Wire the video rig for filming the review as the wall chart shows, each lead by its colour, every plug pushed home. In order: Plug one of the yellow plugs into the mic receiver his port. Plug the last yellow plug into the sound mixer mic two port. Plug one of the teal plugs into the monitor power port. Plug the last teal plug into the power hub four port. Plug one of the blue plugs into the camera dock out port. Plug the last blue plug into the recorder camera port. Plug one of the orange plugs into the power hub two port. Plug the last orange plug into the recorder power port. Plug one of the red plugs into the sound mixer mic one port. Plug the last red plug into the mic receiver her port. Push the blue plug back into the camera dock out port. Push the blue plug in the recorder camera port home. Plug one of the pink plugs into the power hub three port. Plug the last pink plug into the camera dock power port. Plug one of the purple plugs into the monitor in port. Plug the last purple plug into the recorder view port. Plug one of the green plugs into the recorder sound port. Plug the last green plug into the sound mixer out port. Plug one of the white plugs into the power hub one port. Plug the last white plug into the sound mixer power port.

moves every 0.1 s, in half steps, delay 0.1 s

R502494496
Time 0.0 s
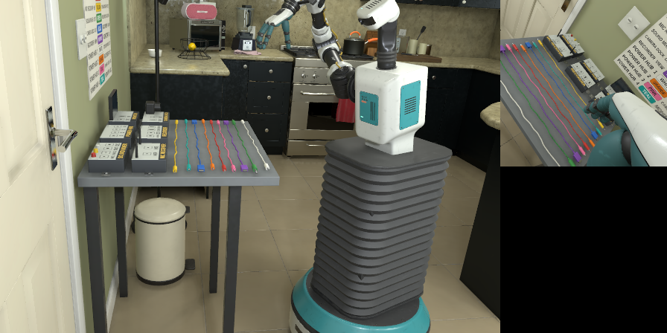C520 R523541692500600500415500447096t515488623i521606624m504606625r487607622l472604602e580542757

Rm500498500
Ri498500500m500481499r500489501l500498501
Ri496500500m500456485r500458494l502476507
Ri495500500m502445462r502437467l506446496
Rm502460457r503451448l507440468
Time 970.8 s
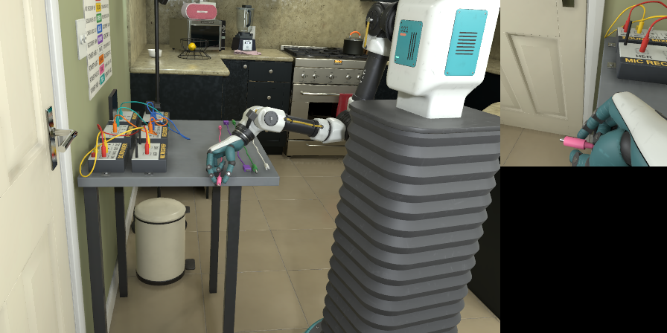C520 R482625558502583444400501497005t515532624i515561625m507543575r490540566l479539560e585592601

Rt500504500i500496500
Rt501504499i501496499
Rt501512496i502488496m500500497r500500498l500501498
Rt502519493i504481492r500500497l501500497
Rt502520493i504479492m500500497r500500497l501501497
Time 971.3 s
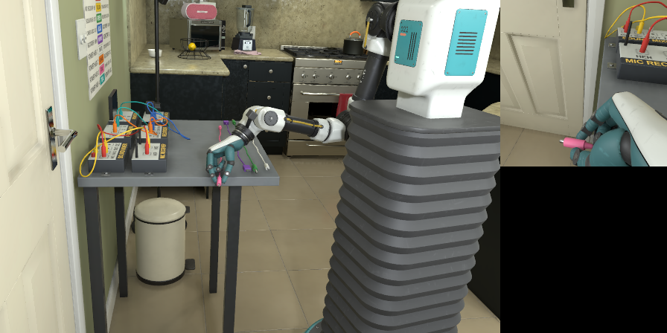C520 R482625557502583444400501497001t515535624i516558625m507543574r490540565l478539559e584592601

Rm500500497r500500497l501501497
Rm500500497r500500497
Rt505519493i492485493m500500497l500500498
Ri491488494m500500497r500501497l500500498
Rt509514496i494487494m500500497l500500498
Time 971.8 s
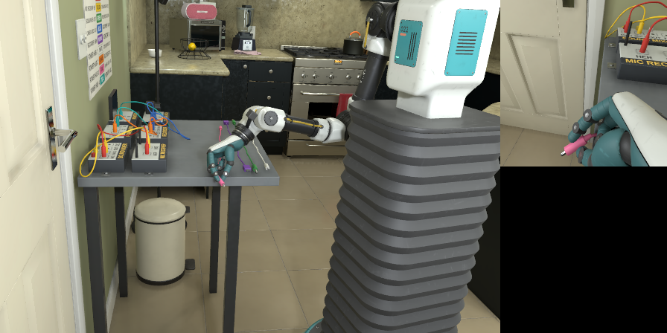C520 R482624557502583444400501497000t507540622i525552625m507544569r490540561l479540555e584592601

R502494499t511509498i501488496m500500497r500501497l500501498
R502490499t511508499i502490497m500500497l500501498
R500484500r500501498
R500480500m500501498l500501499
R500478497t505512497i501488496r499501499
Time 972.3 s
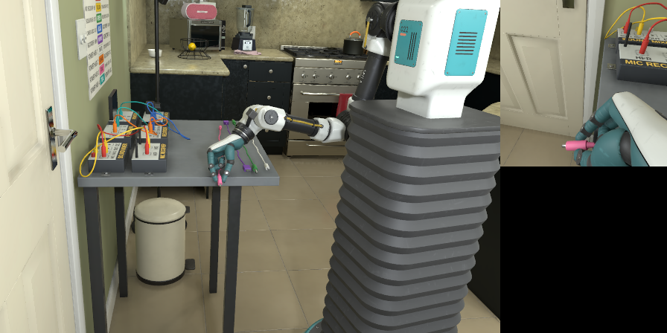C520 R482623558502583444400501497000t511535624i517557626m507544564r490541557l478541552e584592602

R500482497
Rr500501499
R502494499t504513496i502487495
Ri502486495r500501500
Rt504514496
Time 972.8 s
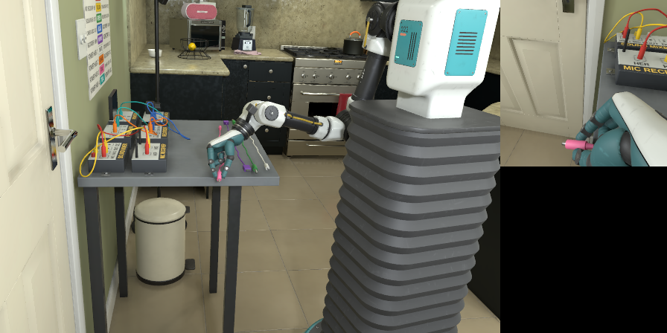C520 R482620557502583444400501497001t512535625i516557626m507545563r490543556l478542551e584592602

hold
R502484506504500502500t504515496i502485495
R502468513508498504500t504515495
R503454520512496503500i503484494
R504448522517496502500t504516495
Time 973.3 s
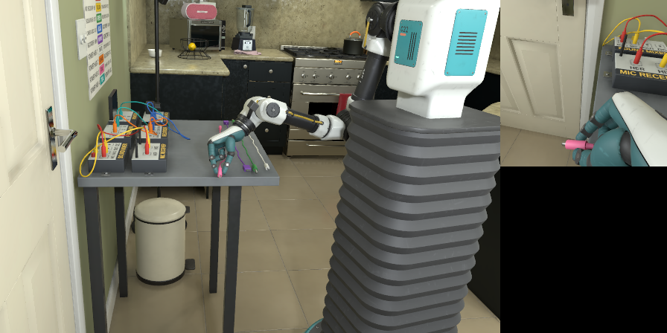C520 R482617559501585447400499496000t512536625i516557626m507545563r490543556l478542551e584592603

R504446522520496503500
R504446519521496504500t505517495i503484494
R503448518522494506500t505518494i502483493
R502450516524494505500i502482493
R504452515526494505500
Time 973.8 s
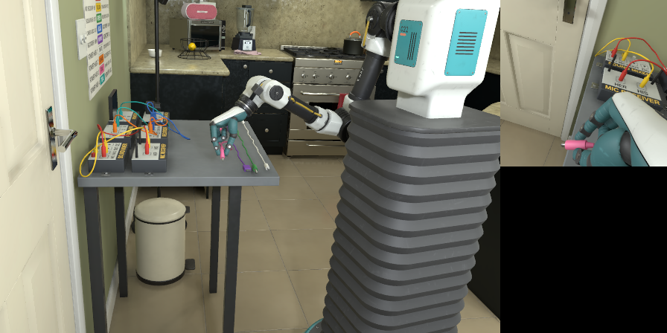C520 R483605566500593462400496492000t511536624i516557626m507545563r490543556l478542551e581591604

R502454513526494505500t505518494
R504456512524494505500
R503458510521494504500t506520493i502480491
R503464510518496504500
R502470509517498502500
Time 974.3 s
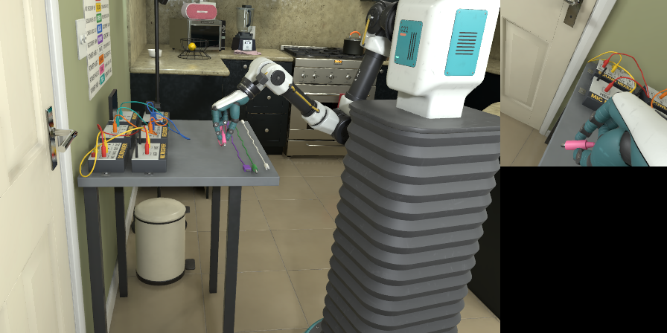C520 R484595570497598481401494487000t511536624i516556626m507545563r490543556l478542551e576591598

R502480503511498502500t507521492i504479491
R502490499
R502496499t507522492
hold
hold
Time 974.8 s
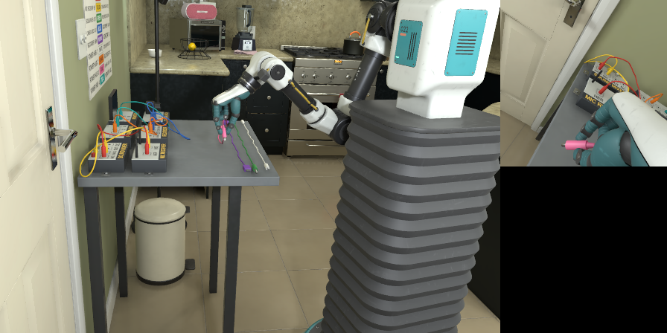C520 R484592571496599487401494485000t511536624i516556626m507545563r490543556l478542551e574590595

hold
B504492504
B512478511
B520465518
B525455522
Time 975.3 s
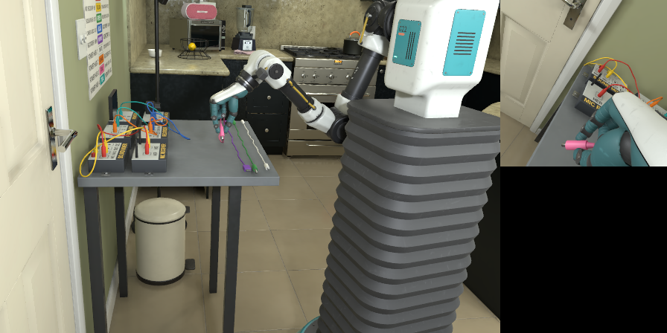C520 R478591572496599487402494482000t511536624i516556626m507545563r490543556l478542551e566590600

B528450525
B528451525
B525456523
B519466517
B511480510
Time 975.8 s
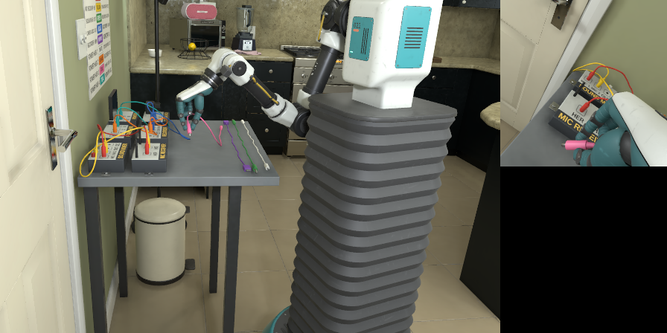C520 R455592579498599487403495475000t511536624i516556626m507545563r490543556l478542551e545590611

hold
hold
hold
hold
hold
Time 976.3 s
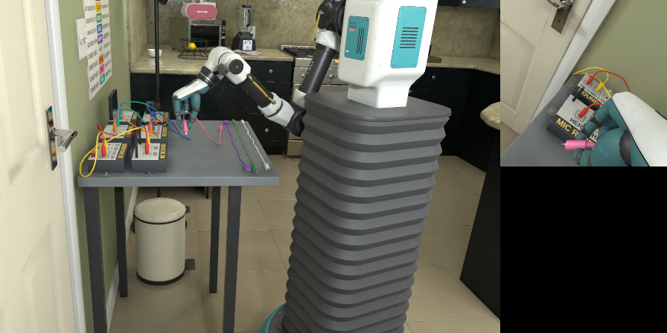C520 R454591578497599487404494474000t511536624i516556626m507545563r490543556l478542551e540590612

hold
hold
hold
hold
Rt508522492
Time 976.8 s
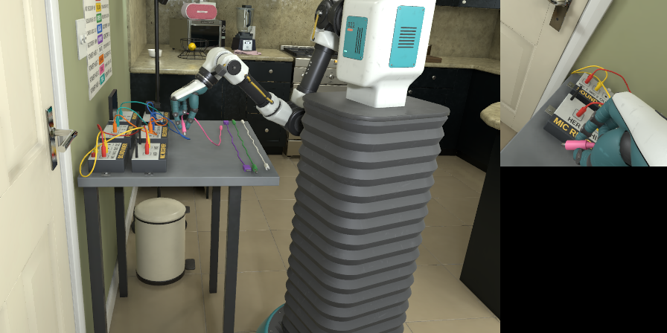C520 R453592579498599487404494474000t511536624i516556626m507545563r490543556l478542551e540590613

hold
R497494502
R487482512507498502500
R474468525515496506500
R462454536523496508500
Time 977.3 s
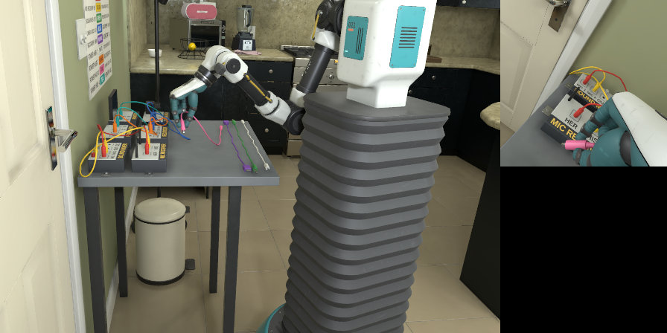C520 R451590581497599489404494473000t512536624i516556626m507545563r490543556l478542551e538590614

R453446543526494508500
R448440547527494509500
R446438551528494511500
R444436552530494510500
R445436554531494511500
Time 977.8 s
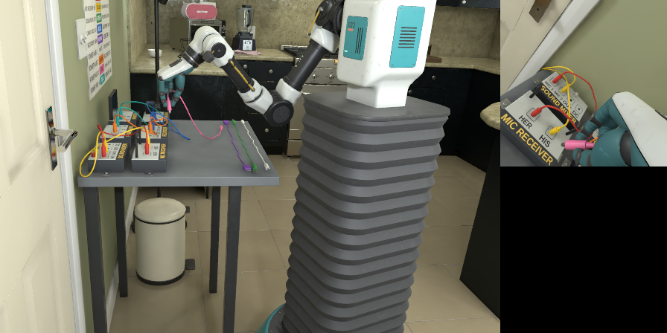C520 R438577594489599511406493467000t512536624i516556626m507545563r490543556l478542551e523583617

R444438552530494510500
R443442553528492511500
R438448554527494509500
R435458557526494511500
R429472556522496509500
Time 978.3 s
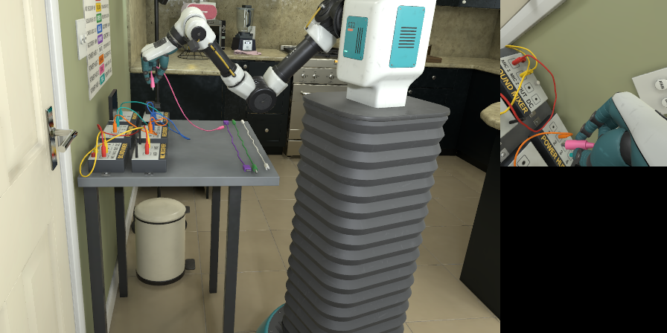C520 R423564608480592534408495460000t512536624i516556626m507545563r490543556l478542551e510574621

R423484558519496508500
R422498556515496506500
R421508555512496506500
R421516552511498504500
R426524548509498506500
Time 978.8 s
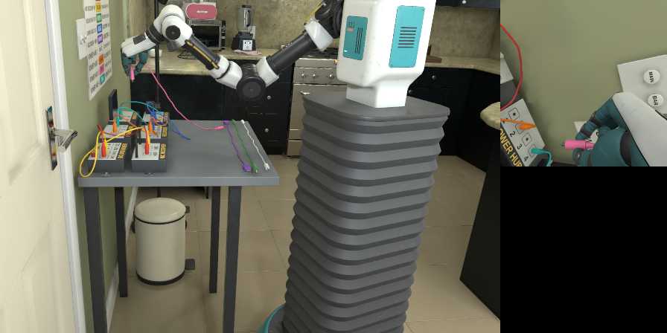C520 R403562623475585545410497457000t512536624i516556626m507545563r490543556l478542551e501565625

R436538541506498505500
R447552533505498504500
R463562521
R478568511502498503500
R488572504
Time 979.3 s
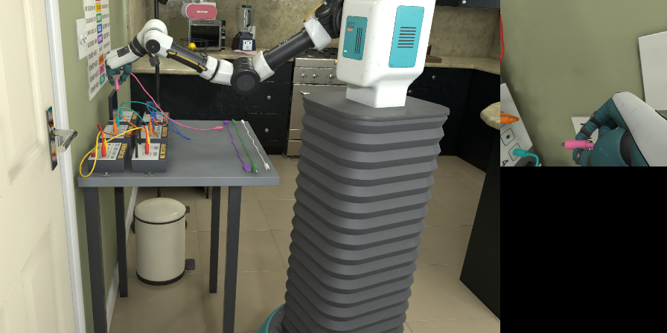C520 R388574632473583549410497456000t512536624i516556626m507545563r490543556l478542551e497559625

R496572501
R497566500
R500562500
R500548500
R502542499
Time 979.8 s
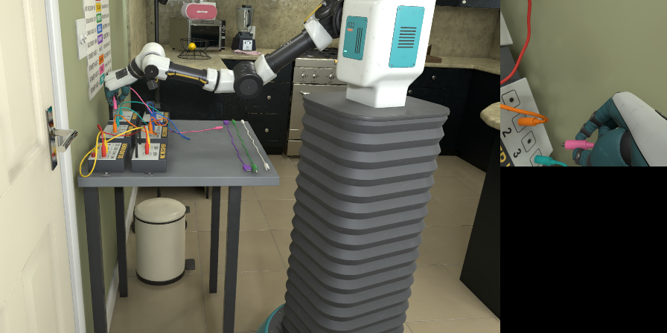C520 R386593633472582549411497455000t512536624i516556626m507545563r490543556l478542551e499563623

R503536498
R504536499
R504534499
R503528498
R503516498
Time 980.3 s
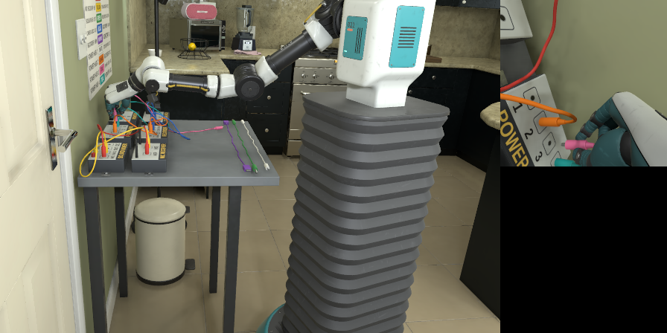C520 R386602633472582549411497455000t512536624i516556626m507545563r490543556l478542551e500564622

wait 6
R504494499
hold
hold
hold
R503496500500502500500
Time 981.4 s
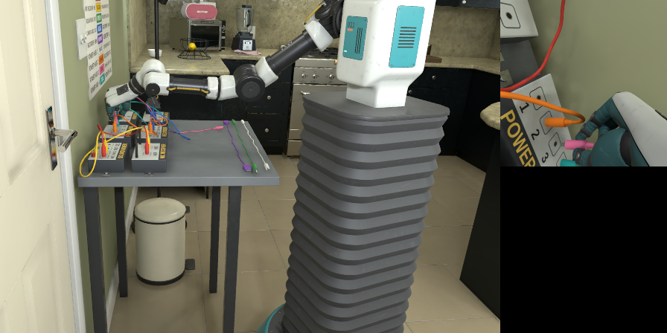C520 R387603633472582549411497455000t512536624i516556626m507545563r490543556l478542551e500564622

R503496500500504503500
hold
R503498498500502503500
R504498499500502503500
R504498499500504503500
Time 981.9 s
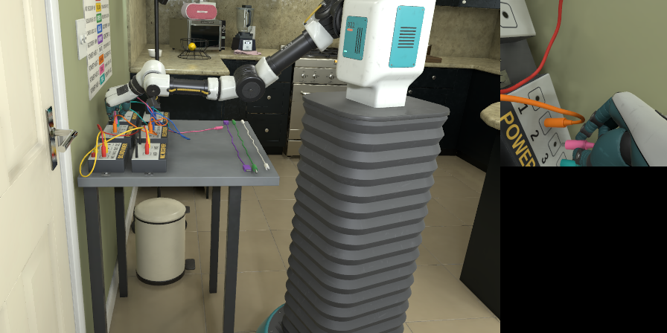C520 R386603633472582550410495457000t512536624i516556626m507545563r490543556l478542551e501565621

R503498500
R502498499501504502500
R503498500501504502500
R504496499500504503500
R504496499
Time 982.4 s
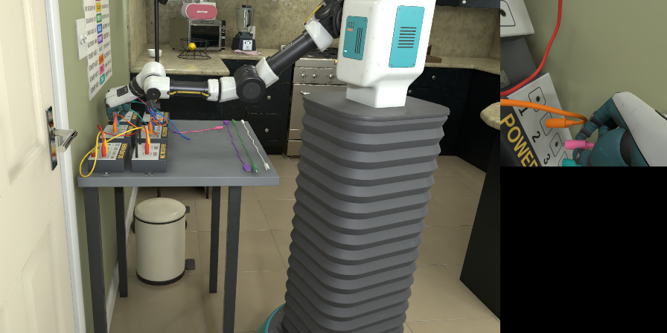C520 R386604633472582551409494460000t512536624i516556626m507545563r490543556l478542551e501565621

R504498499501502504500
R504498499501504504500
R504500499
R502498499500504503500
hold
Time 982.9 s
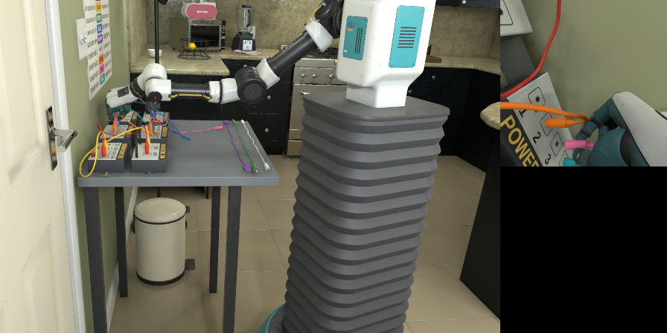C520 R387604633471581551408491462000t512536624i516556626m507545563r490543556l478542551e502566621

R503496498500502503500
R504496499500502503500
R504498499500504503500
R503496500500504503500
R502496499500504503500
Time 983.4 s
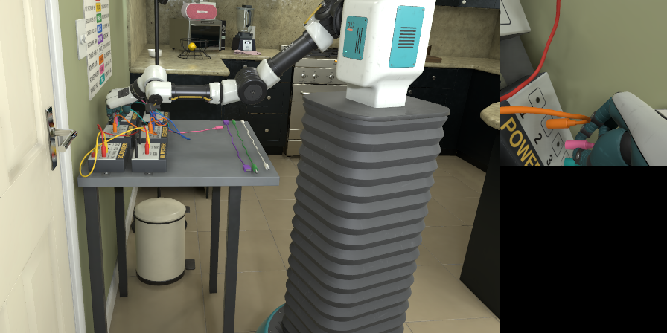C520 R387605633471581552407489465000t512536624i516556626m507545563r490543556l478542551e502567620

hold
R504498499501502502500
hold
hold
hold
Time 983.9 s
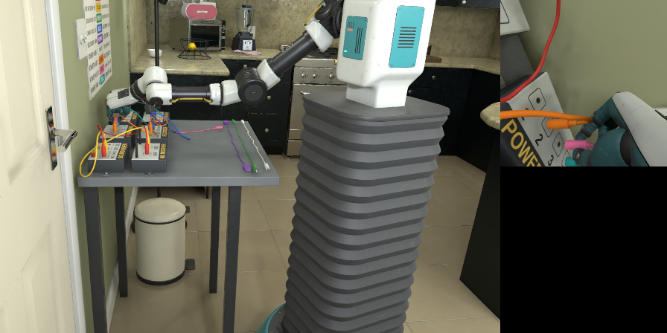C520 R387605633471580553407488466000t512536624i516556626m507545563r490543556l478542551e502567620

R502496499497500500500
R502496499497498500500
R503498500499498498500
R503500500499498498500
R503504500
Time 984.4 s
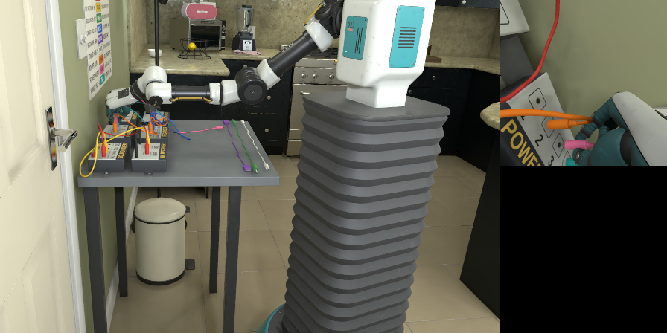C520 R387606633471581551407489466000t512536624i516556626m507545563r490543556l478542551e502566620

R504504499
R506506498
R506506498
R506508501
R506510501t509522491
